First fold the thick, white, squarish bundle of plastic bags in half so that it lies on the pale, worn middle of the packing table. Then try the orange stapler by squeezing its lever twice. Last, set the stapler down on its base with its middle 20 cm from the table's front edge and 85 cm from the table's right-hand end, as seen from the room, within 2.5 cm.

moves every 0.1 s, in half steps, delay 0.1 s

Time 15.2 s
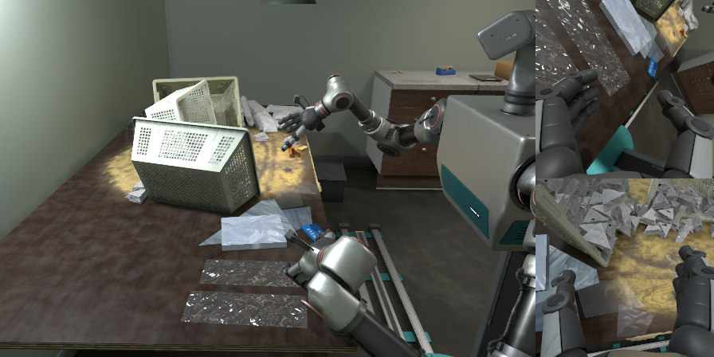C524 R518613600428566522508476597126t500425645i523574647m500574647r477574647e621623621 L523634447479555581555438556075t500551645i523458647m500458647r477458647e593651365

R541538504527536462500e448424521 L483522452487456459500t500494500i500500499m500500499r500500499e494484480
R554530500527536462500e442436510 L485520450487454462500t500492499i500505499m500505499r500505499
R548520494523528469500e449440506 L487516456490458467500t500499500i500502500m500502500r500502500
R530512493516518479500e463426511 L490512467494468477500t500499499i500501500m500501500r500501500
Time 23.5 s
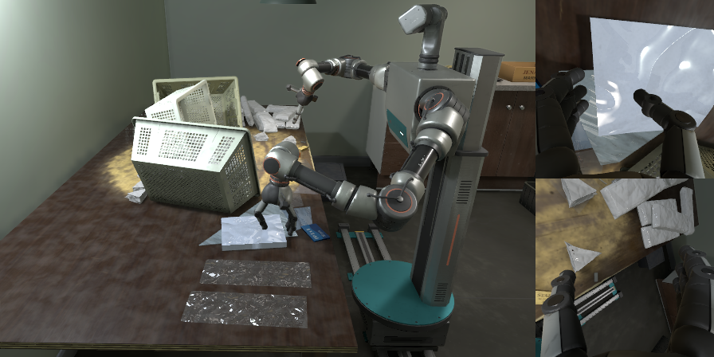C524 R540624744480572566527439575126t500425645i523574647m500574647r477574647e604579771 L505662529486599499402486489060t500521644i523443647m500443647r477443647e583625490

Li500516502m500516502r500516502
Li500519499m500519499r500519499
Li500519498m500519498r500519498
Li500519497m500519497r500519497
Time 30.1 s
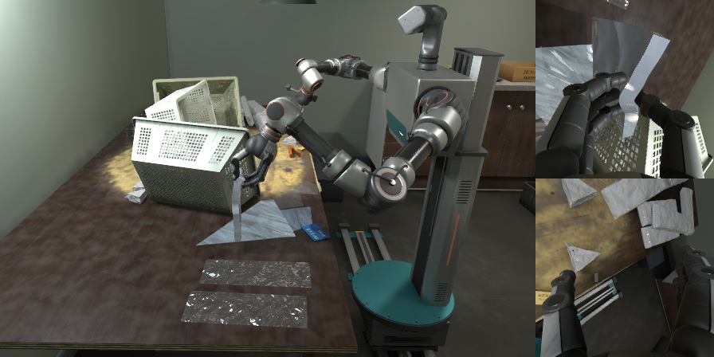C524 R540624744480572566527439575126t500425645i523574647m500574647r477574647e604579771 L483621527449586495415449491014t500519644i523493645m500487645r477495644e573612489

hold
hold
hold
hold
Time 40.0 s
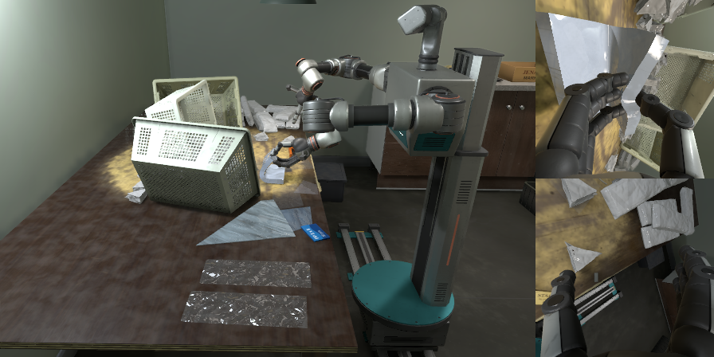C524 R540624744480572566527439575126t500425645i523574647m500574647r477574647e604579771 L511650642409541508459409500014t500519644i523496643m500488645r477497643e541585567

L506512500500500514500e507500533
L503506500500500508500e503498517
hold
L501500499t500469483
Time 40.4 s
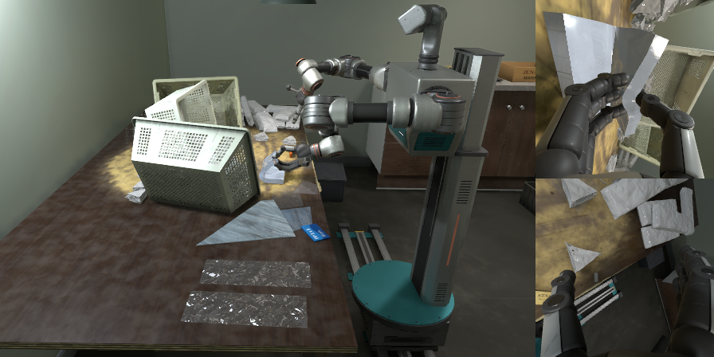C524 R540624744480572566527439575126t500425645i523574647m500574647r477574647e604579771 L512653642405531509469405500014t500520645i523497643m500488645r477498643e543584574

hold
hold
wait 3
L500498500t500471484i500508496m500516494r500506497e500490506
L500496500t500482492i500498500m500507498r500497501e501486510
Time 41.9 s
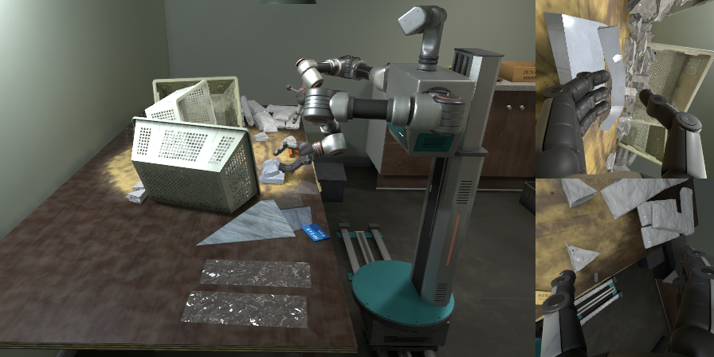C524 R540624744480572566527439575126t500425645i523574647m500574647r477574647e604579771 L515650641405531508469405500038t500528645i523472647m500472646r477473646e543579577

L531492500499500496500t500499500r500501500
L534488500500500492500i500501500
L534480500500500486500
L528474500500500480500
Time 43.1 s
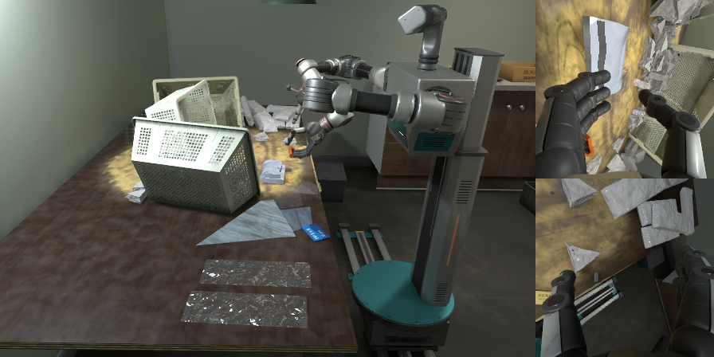C524 R540624744480572566527439575126t500425645i523574647m500574647r477574647e604579771 L527638641422562508438421501036t500527644i523474647m500474647r477474647e541569567

R497508489494498497500 L506496483500500497500
R494518477487494490500 L511492466499498493500
R489530463479488484500 L518486445497498486500
R485540450472484480500 L526482424497498480500
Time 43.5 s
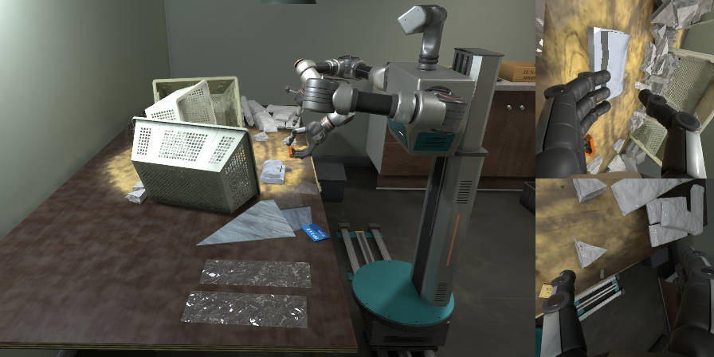C524 R539627741481578560522443579126t500425645i523574647m500574647r477574647e602579770 L529636636424565507435424501036t500527644i523474647m500474647r477474647e541568563

R482544434465480476500 L533478405497498477500e504474402
R480546421459476473500 L537476393497496475500e513470391
R479542414456474476500 L537474390496496473500
R482534414455474477500 L538474391496498473500
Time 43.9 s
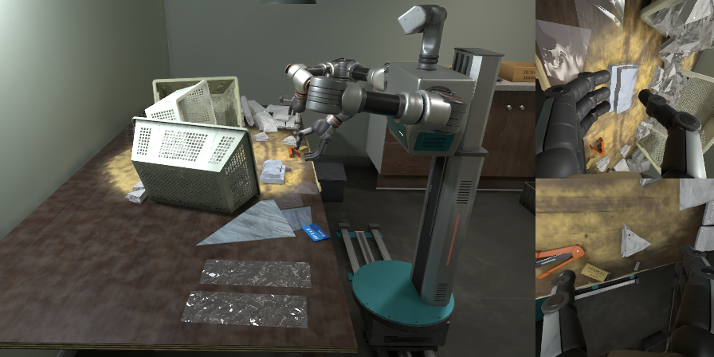C524 R535637725490594534499466594126t500425645i523574647m500574647r477574647e597582768 L537631615436577505423436501036t500527644i523474647m500474647r477474647e542563542

R485524422459476482500 L534476404497498475500
R487516436467480487500 L528480418496496479500
R492510455475486491500 L520486441497498486500e531488435
R494506472483490494500 L513492465499498490500
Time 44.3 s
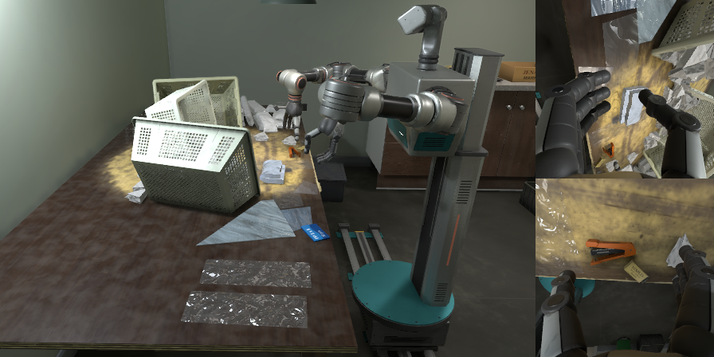C524 R531642708498600506480494598126t500425645i523574647m500574647r477574647e591586764 L544627594450587502413450501036t500527644i523474647m500474647r477474647e549560517

R496504487492496497500 L506496483
L500500494499500499500
hold
L500500500
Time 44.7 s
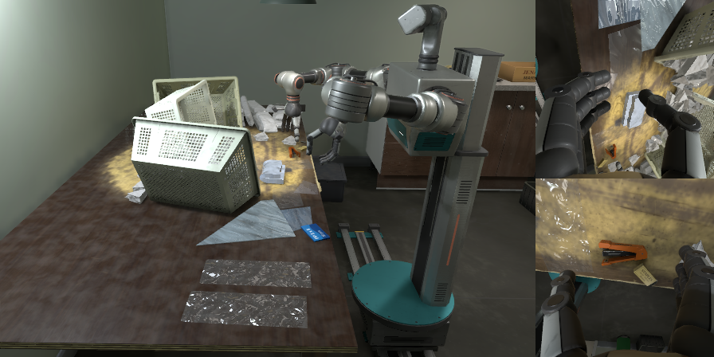C524 R531643705500600500477500597126t500425645i523574647m500574647r477574647e589588764 L545626591453588501412453501036t500527644i523474647m500474647r477474647e552559511

Ri500507497r500507497
Ri500518491r500518491
Ri500519490r500519490
Ri500518489r500518489
Ri500515488r500515488
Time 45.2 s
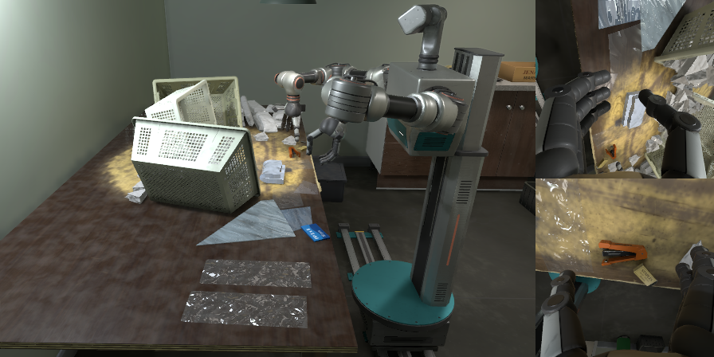C524 R531643705500600500477500597126t500425645i523588640m500574647r477588640e590588764 L545626591453588501412453501036t500527644i523474647m500474647r477474647e552559511

hold
hold
Ri500506494r500506494
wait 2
R501504499500498494500
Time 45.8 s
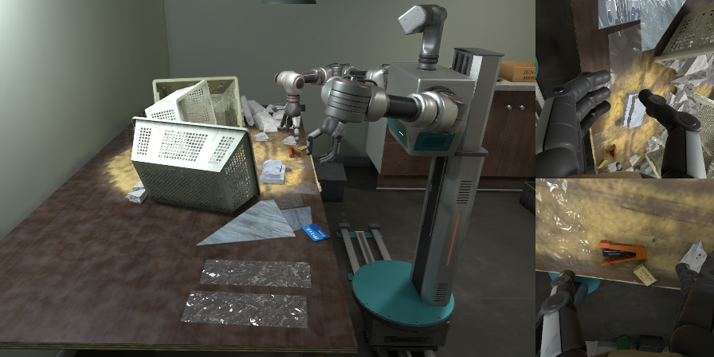C524 R531643705500600500477500597126t500424645i523601631m500574647r477600631e590587764 L545626591453588501412453501036t500527644i523474647m500474647r477474647e552559511

R500510497503498489500
R499518499506500480500 L500500500
R497522500509500472500
R497526497509500469500
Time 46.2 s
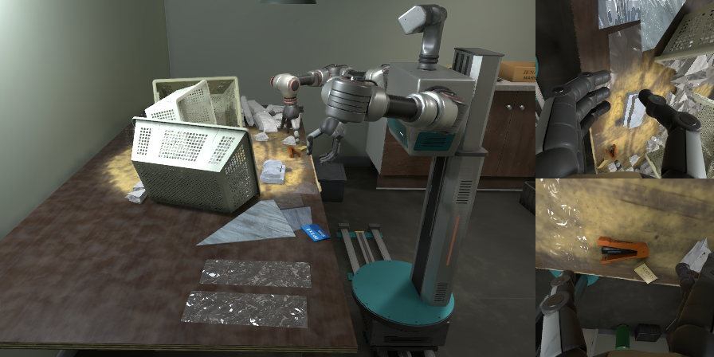C524 R531646705512599503477500597126t500424645i523601631m500574647r477601631e586589761 L545626591453588501412453501036t500527644i523474647m500474647r477474647e552559511

R497526497507500467500
R499528499509500466500
R500530497510498467500e455506458
R499534499510498467500e453496456
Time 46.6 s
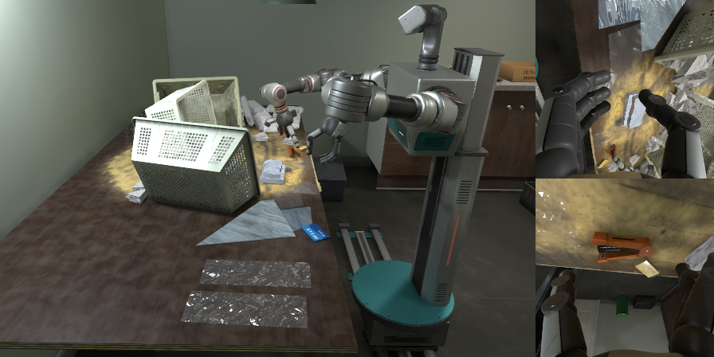C524 R531652705537593508477501597126t500424645i523601631m500574647r477601631e575592753 L545626591453588501412453501036t500527644i523474647m500474647r477474647e552559511

R499534499509500472500e458498458
R499536499507500479500e466500463
R499536499503500486500e475496472
R500534500501500493500e484496482
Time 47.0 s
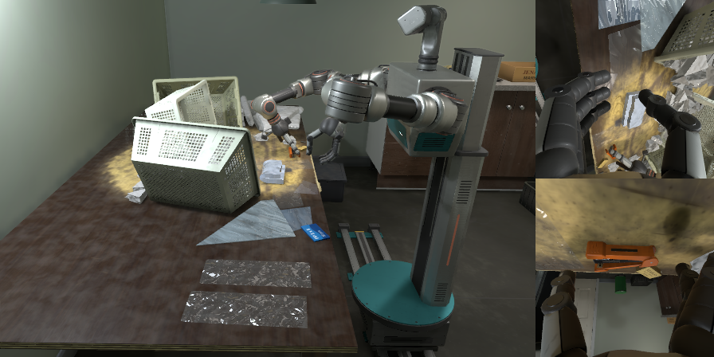C524 R531660704555583513476500597126t500424645i523601631m500574647r477601631e566592744 L545626591453588501412453501036t500527644i523474647m500474647r477474647e552559511

R500526500e494504492
R500516500
hold
hold
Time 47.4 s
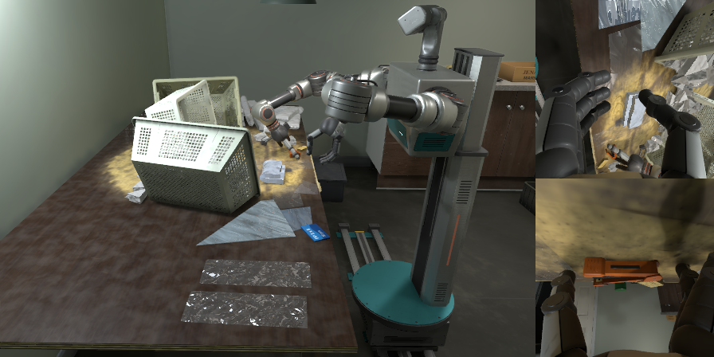C524 R531664705556582514476500597126t500424645i523601631m500574647r477601631e564593741 L545626591453588501412453501036t500527644i523474647m500474647r477474647e552559511

hold
Rt500499498m500497500
Rt500510503m500483505
Rt500525508m500480506
Rt500527507m500480504
Rt500522505m500479503
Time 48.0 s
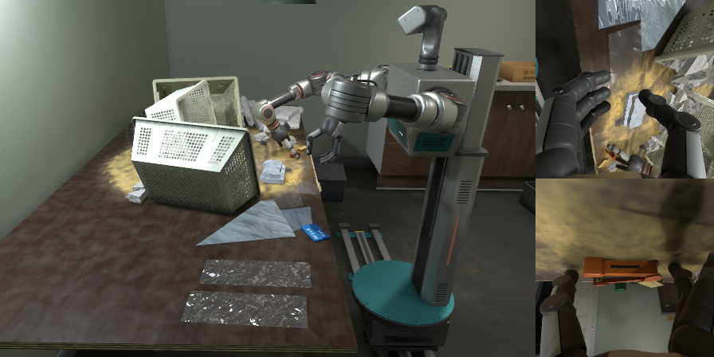C524 R531664705556582514476500597112t500432647i523601631m500562650r477601631e564593741 L545626591453588501412453501036t500527644i523474647m500474647r477474647e552559511

Rt500518503m500479502
Rt500520502m500480501
Rt500521501m500480500
Rt500523500m500480500
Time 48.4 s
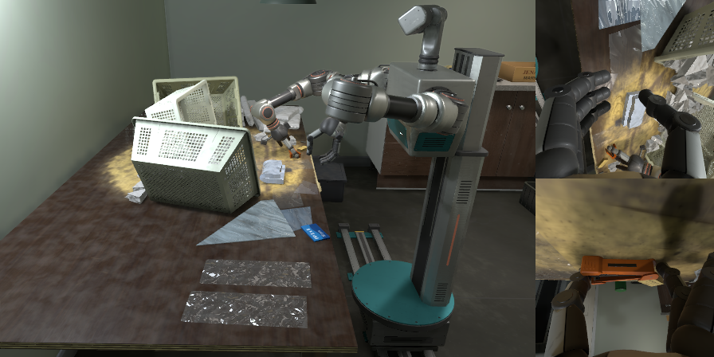C524 R531664704556582513476500597085t500447652i523601631m500550653r477601631e564592741 L545626591453588501412453501036t500527644i523474647m500474647r477474647e552559511

Rt500525500
Rt500526499
Rt500527499
R500502503t500528498
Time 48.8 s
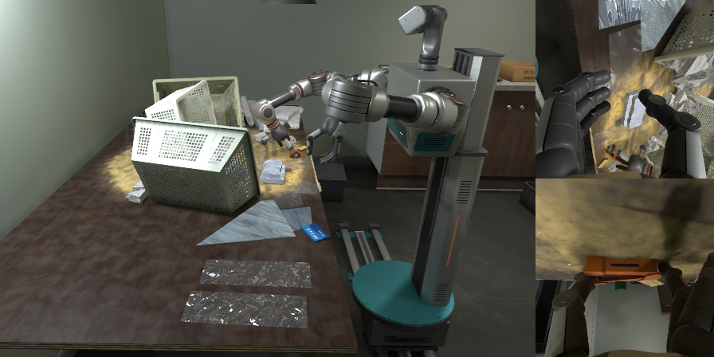C524 R531664704556582513476500597084t500451652i523601631m500553652r477601631e564592741 L545626591453588501412453501036t500527644i523474647m500474647r477474647e552559511

R500490503500500506500t500528497
R500474503497498511500t500528497m500474501
R501468501493498518500t500527496
R501474501489500525500t500526496
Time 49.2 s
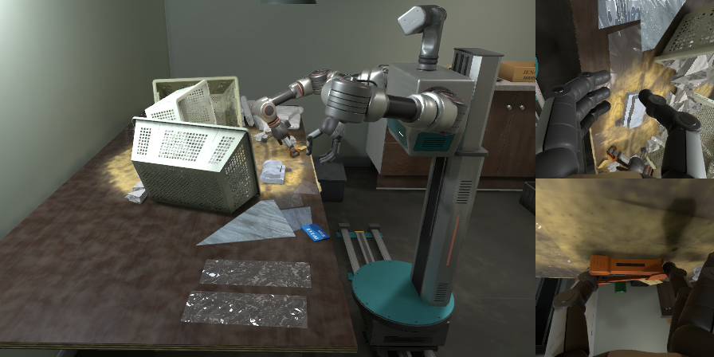C524 R531661705552584513476501597083t500458652i523601631m500559651r477601631e566591744 L545626591453588501412453502036t500527644i523474647m500474647r477474647e552559511

R500482500487500530500t500525495
R499486501486498531500t500525495
R499488501486498531500t500524495
R500490500486498531500t500524494
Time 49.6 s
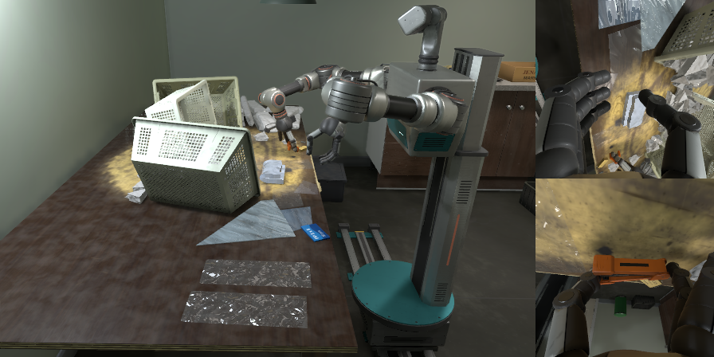C524 R531657705533594505474504596083t500463651i523601631m500563650r477601631e575587753 L545626591453588501412453501036t500527644i523474647m500474647r477474647e552559511

R500492500484498533500
R500494503486500534500
R500494503487500533500
R500496500486498531500
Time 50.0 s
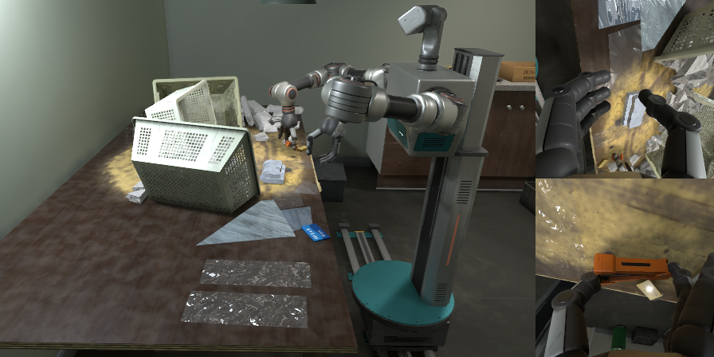C524 R530655705507600495472507596082t500465650i523601631m500564650r477601631e587586762 L545626591453588501412453501036t500527644i523474647m500474647r477474647e552559511

R500498500484498533500
R499500501484498533500
R500502503484498533500
R501504501486500531500
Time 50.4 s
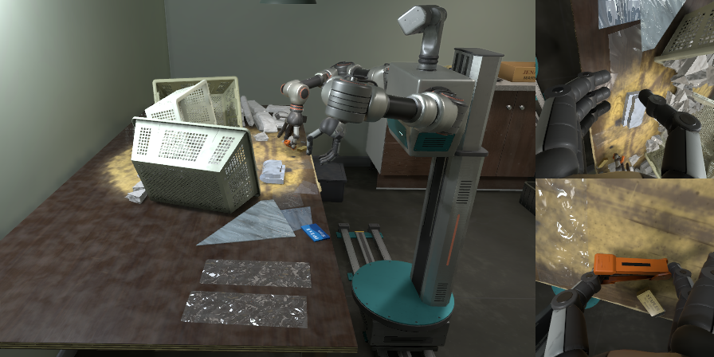C524 R529655704483597485468509594082t500465649i523601631m500564650r477601631e600586769 L545626591453588501412453501036t500527644i523474647m500474647r477474647e552559511

R500506500487500533500
R499508501486498534500
R499510501484498533500
R499510501484498533500
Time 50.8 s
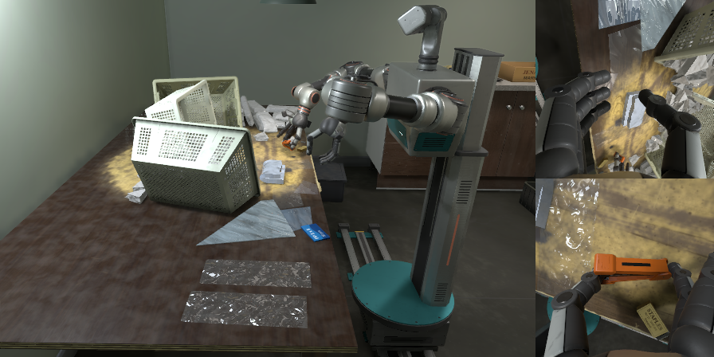C524 R528656704459588475464510593082t500465649i523601631m500564650r477601631e612586773 L545626591453588501412453501036t500527644i523474647m500474647r477474647e552559511

R499510501486498534500
R500510503487500533500
R501510501486500531500
R500510500486498528500
